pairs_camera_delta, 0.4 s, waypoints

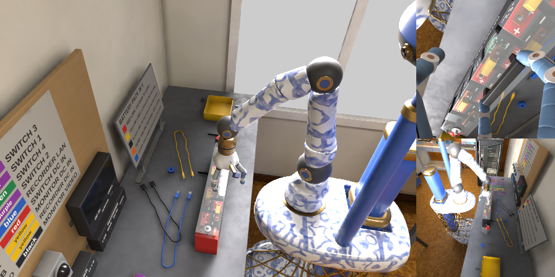R 60 150 1193, -1 74 67, -99 -12 12, 104, tips 0 -68 146, 50 26 148, -50 26 148. Base. Camera 1075, 2 -74 -67

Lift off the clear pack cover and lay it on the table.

position x=-4 y=-11 z=-9 rotation rx=+0.0 ry=+0.1 rz=+0.0 grip=-15 thumb thumb_x=+0 thumb_y=+0 thumb_z=+0 index index_x=-13 index_y=-4 index_z=+0 middle middle_x=+13 middle_y=-4 middle_z=+0
